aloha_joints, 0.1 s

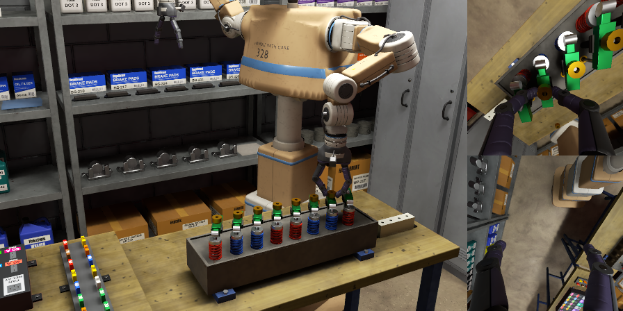R joints -12 146 32 111 -72 53 53, 312 -355 1334, 0 0 -100, 0 100 0, 126, tips 0 -74 146, 0 74 147. L joints 93 59 -117 92 -65 0 -115, 362 446 992, 0 0 -100, 54 -84 0, 17, tips 0 17 145, 0 -17 146. Torso joints 675. Base. Camera 1452 1135 1582, -66 -66 -35, -71 71 0
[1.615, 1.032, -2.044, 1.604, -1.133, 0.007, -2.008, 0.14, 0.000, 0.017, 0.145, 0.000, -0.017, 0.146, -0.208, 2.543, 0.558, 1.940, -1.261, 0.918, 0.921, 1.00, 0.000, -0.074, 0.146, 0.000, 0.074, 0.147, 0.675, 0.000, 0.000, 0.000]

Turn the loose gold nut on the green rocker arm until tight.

[1.620, 1.037, -2.046, 1.609, -1.136, 0.007, -2.025, 0.02, 0.000, -0.007, 0.133, 0.000, 0.019, 0.126, -0.208, 2.542, 0.558, 1.941, -1.261, 0.918, 0.922, 1.00, 0.000, -0.074, 0.146, 0.000, 0.074, 0.147, 0.675, 0.000, 0.000, 0.000]
